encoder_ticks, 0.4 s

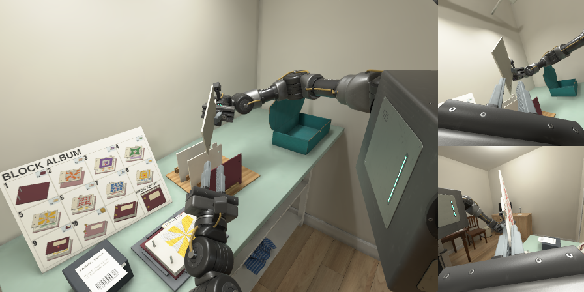R joints 76 53 -91 86 15 67 -98, 549 -194 318, -17 98 13, 98 16 13, 4. L joints 28 29 -42 117 -14 13 19, 482 4 277, 25 -89 37, -78 -41 -47, 24. Torso joints 766. Base. Camera 299 459 620, 30 -82 -50, -95 -32 -5
2917,2647,1012,3032,2214,2812,929,4,2365,2378,1569,3374,1886,2193,2266,24,766,0,0,2048

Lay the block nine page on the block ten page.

2813,2590,1118,2987,2291,2914,959,0,2385,2324,1596,3317,1881,2325,2412,24,766,0,0,2048
